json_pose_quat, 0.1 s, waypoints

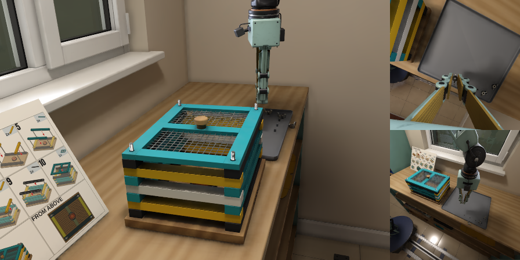R 763 -474 145, 1 -1 -100, 73 -69 2, 16. Base. Camera 31 433 492, 71 -60 -37, -66 -75 -5
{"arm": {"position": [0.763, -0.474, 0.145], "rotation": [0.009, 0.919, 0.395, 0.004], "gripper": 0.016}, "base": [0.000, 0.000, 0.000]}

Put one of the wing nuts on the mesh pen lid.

{"arm": {"position": [0.771, -0.402, 0.220], "rotation": [-0.003, 0.844, 0.537, -0.001], "gripper": 0.000}}
